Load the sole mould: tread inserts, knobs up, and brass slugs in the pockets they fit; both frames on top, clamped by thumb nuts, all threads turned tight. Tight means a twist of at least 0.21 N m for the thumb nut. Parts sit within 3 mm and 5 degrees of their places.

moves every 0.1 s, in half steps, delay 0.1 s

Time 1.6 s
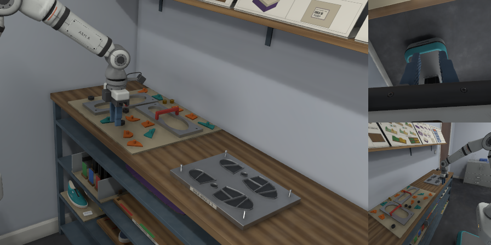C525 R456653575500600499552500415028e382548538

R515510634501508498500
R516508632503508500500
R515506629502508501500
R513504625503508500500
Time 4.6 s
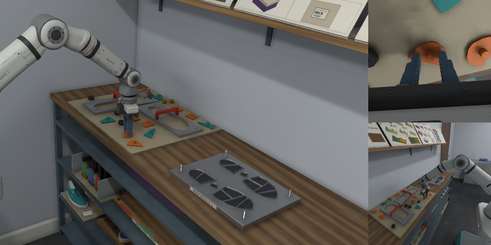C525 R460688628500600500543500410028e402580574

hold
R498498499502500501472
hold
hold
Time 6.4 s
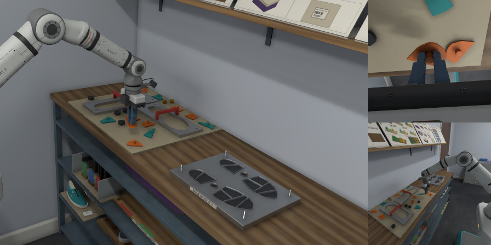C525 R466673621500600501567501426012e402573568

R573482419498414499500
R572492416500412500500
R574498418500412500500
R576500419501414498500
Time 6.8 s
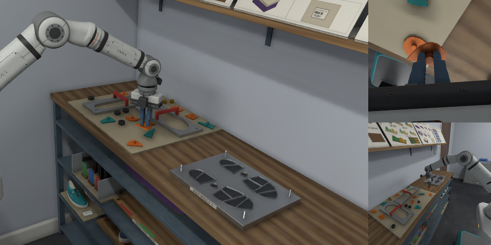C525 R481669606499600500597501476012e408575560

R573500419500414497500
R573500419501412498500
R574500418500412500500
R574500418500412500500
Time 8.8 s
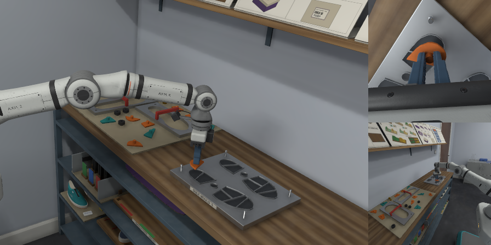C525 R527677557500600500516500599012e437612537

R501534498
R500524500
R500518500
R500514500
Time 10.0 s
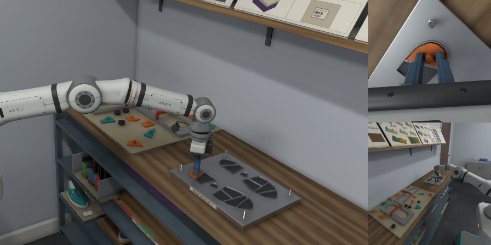C525 R528686556500600500515500599020e437615538

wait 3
R498478499
R494456501500502500500
R474432501500508500500
R449426503500518500500
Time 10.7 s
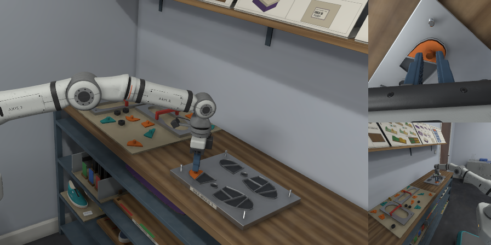C525 R526679557500600500517500599020e436608537

R419434503500530500500
R399454504500542500500
R384474503499548502500
R379486504499550502500
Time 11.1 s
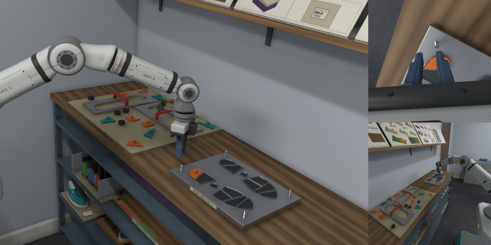C525 R510669557501600500538499592020e425586537

R376496505499550502500
R375500506499550502500
R380500505500548503500
R389498504502544501500
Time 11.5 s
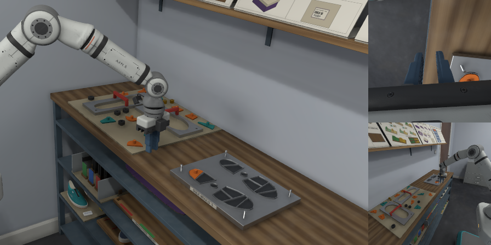C525 R486668558501600500568500574020e409566536

R412500503500530503500
R436500503499516502500
R467502501
hold
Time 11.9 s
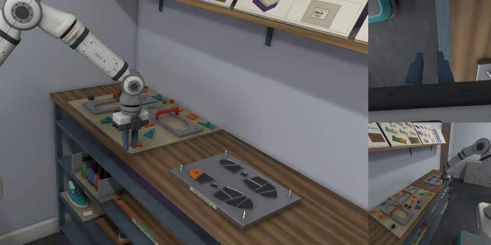C525 R469668558500600500580500560020e397556536

hold
hold
hold
hold
B506500502
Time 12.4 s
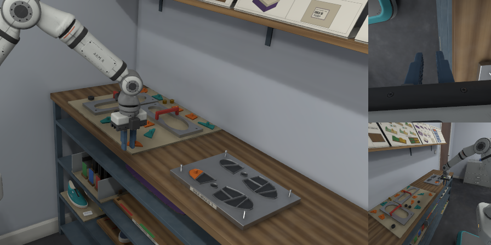C525 R469668558500600500580500560020e396556536

B516500505
B527500509
B535501514
B540501518
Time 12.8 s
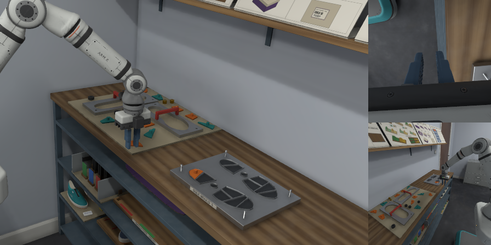C525 R473668562500600500580500560020e400556540

R499500502 B539501518
B533501515
R498498499 B524502512
hold
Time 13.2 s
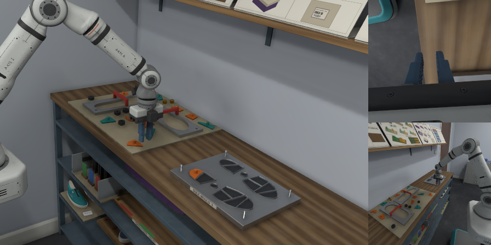C525 R482668577500600500578500563020e411555552

hold
hold
hold
hold
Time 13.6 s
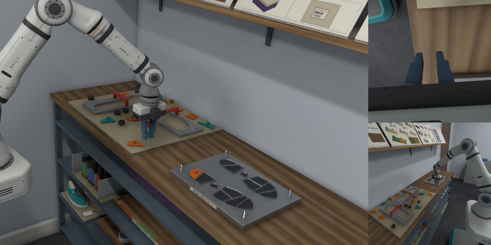C525 R484668580500600500577500564020e412555554

hold
hold
hold
hold
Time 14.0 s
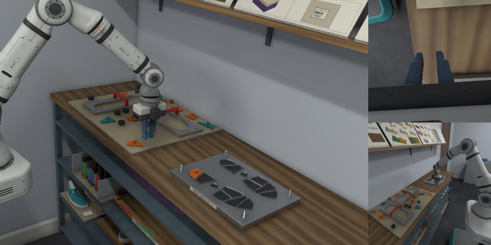C525 R484668580500600500577500564020e412555554

B502500500
B508500498
B516500496
B524500492
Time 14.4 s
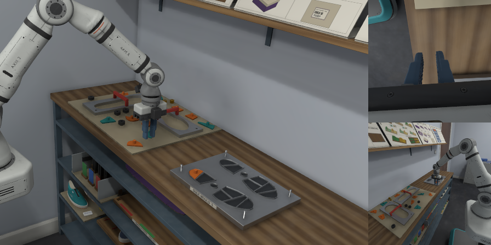C525 R485668581500600500577500564020e413555555

B531499488
B538499483
B544498478
B548498474
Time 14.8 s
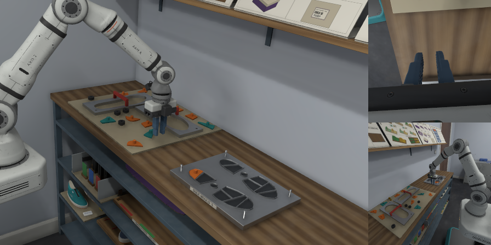C525 R497668591500600500578500563020e425555566

R501500498 B551497473
B552496472
B551496473
B549495477
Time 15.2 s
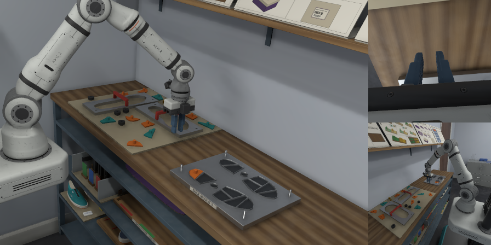C525 R512668598500600500580500560020e437555574

B546494482
R500500500 B540494487
B534494495
B526493502
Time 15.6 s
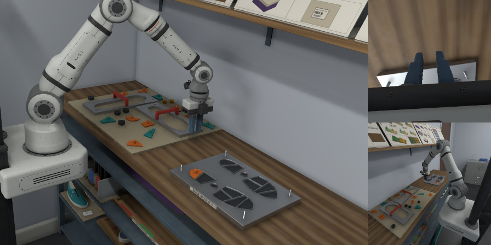C525 R528668600500600500584500554020e453555582

B518492509
B510492511
hold
hold
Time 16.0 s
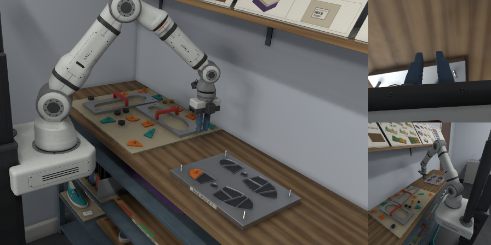C525 R534668603500600500585500553020e459555586

hold
hold
hold
hold
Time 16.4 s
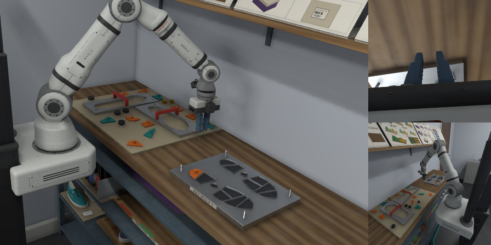C525 R533668604500600500584500554020e459555587

R481500512500510500508 B500500500
R461500525500524500500
R440498536500550500500
R434498539500572500500
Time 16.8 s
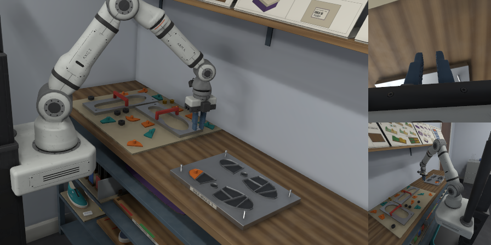C525 R528668608500600500589500545024e457554588

R432500540500586500500
R431500542500588500500
R431500542500588500500
R432498540502588501500
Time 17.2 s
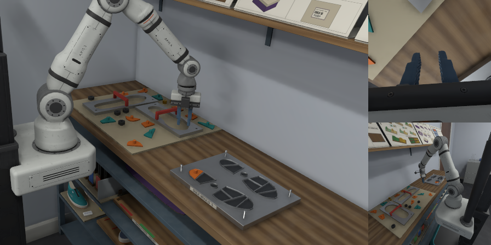C525 R514668616501600500599499487028e448550590

R432500540502588501500
R432502540501590503500
R433504543499590502500
R434506541500588500500
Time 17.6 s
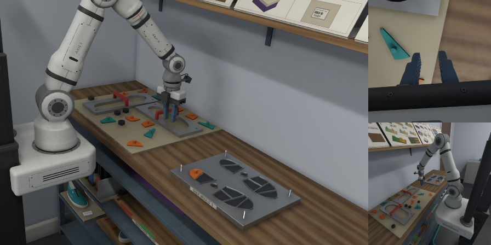C525 R500668624500600500573500432028e440546592

R432512540500588500500
R434518539502584501500
R448526531502562501500
R466530521502536501500
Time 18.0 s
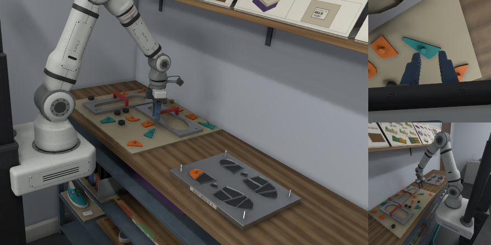C525 R487671632501600500523500403028e434545595

R484522511
R495510504
R499502502500500500500
hold
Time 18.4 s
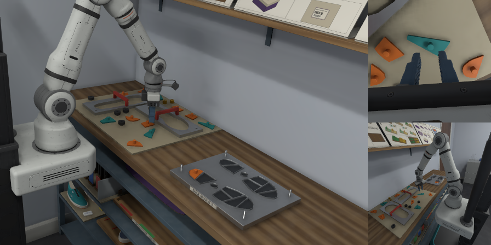C525 R484675634500600500513500401028e435545597

R500500500
hold
R499508497
R498526499
R498544499
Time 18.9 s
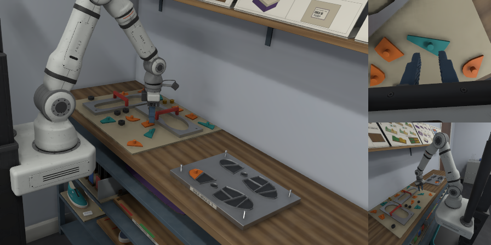C525 R484675633500600500513500401028e435546598

R498554499
R498550499
R498540499
R500524500
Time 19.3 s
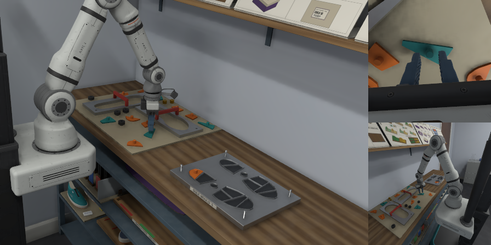C525 R483685633500600500513500401028e442549602

hold
R500502500
R500500500500500500472
hold
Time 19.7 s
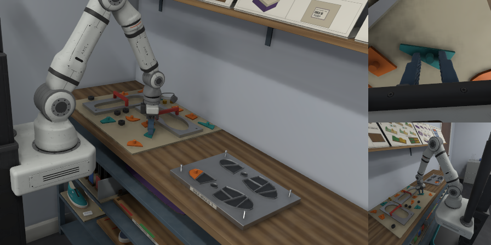C525 R483688633500600500513500401028e444551604

hold
hold
hold
hold
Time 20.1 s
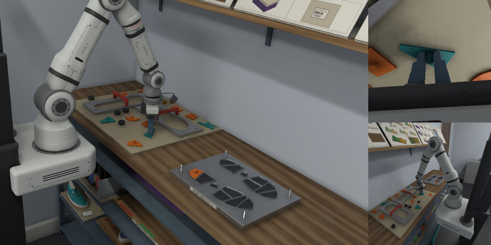C525 R483688633500600500513500401012e444551604

hold
hold
R501476498
R503452495500498500500
R519428481500484500500
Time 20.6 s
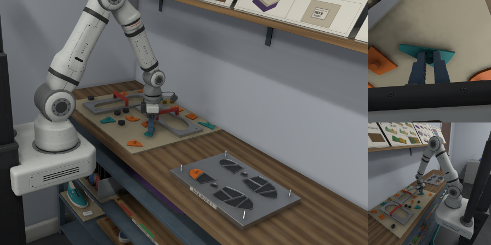C525 R484686633500600500513500401011e443550603

R538420462500466500500
R563430440500448500500
R578450424500438500500
R591474415500432500500
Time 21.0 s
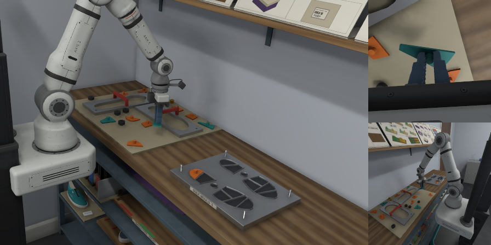C525 R493671624500600501539501408011e436545594

R594486413498432499500
R594496410498432499500
R594498410498432499500
R594502410498430499500
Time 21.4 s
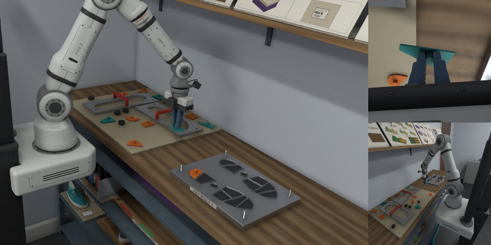C525 R512668607499600501577501436011e444547588

R595502411498430499500
R595502411499430497500
R596502409499432497500
R595502408499432497500
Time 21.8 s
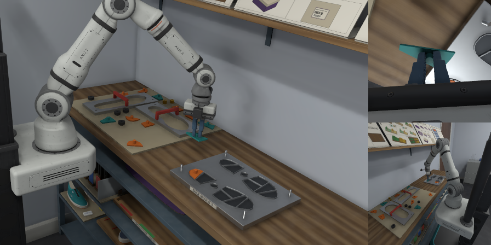C525 R531668590500600501598500479011e456553581

R595502411498432499500
R595502411498432499500
R595502411498430499500
R594500410501430498500
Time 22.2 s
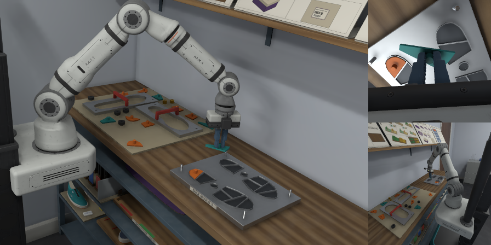C525 R550668572500600500596500526011e469562574

R594502410501432498500
R594504410501432498500
R594506413499432497500
R591510415498440499500
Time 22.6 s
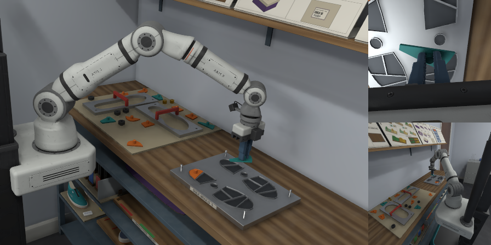C525 R570669554499600501573500568011e482576565

R584516422498454499500
R562526442499474497500
R539530463499490497500
R517518484
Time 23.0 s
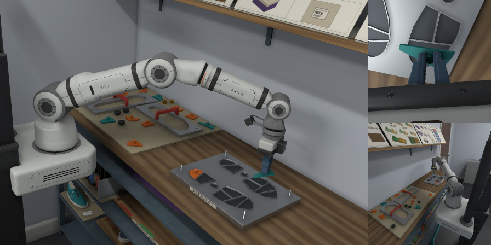C525 R585673540500600500552500585011e493597557

R506508494500500500500
hold
hold
hold
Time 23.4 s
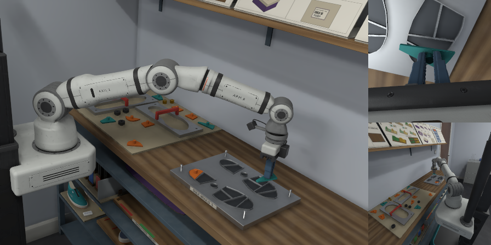C525 R586674539500600500552500586011e495602556

R502514504
R502528504500498500500
R504540505
R504540505
R503532502
